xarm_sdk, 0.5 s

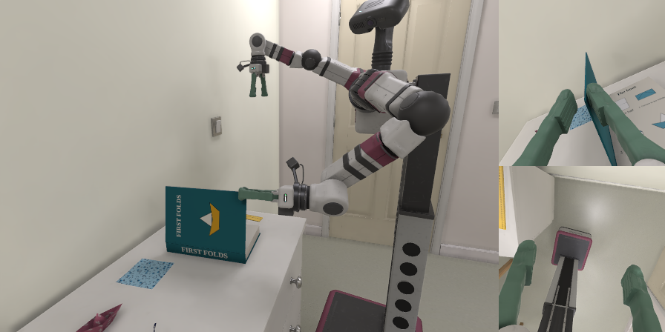R 527 17 423, 0 0 -100, 0 -100 0, 100. L 295 561 185, 97 26 0, 25 -93 -28, 14. Camera -23 1099 428, 47 -84 -26, -87 -48 -3
right.set_servo_cartesian([527.3, 16.5, 423.2, -180.0, 0.0, 0.0])
right.set_gripper_position(850)
left.set_servo_cartesian([294.6, 560.6, 185.4, -90.4, -73.6, -74.8])
left.set_gripper_position(120)

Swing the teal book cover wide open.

right.set_servo_cartesian([527.2, 16.8, 423.3, -180.0, 0.0, 0.0])
left.set_servo_cartesian([279.7, 642.4, 167.7, -259.5, -75.2, 94.3])
left.set_gripper_position(154)
